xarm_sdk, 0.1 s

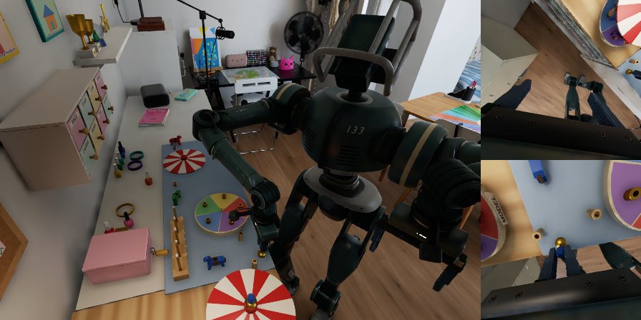R 389 -25 61, -1 0 -100, -50 -86 1, 16. L 344 303 268, 0 0 -100, 0 -100 0, 110. Base. Camera 795 296 744, -57 -58 -58, -71 70 -1
right.set_servo_cartesian([388.6, -25.4, 60.8, 179.5, 0.4, -30.2])
right.set_gripper_position(122)
left.set_servo_cartesian([344.1, 303.2, 267.9, 180.0, 0.0, 0.0])
left.set_gripper_position(850)
base.move(0.0, 0.0, 0.0)

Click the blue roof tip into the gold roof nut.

right.set_servo_cartesian([388.6, -25.4, 47.8, 179.6, 0.3, -30.1])
right.set_gripper_position(2)
base.move(0.0, -0.1, 0.0)
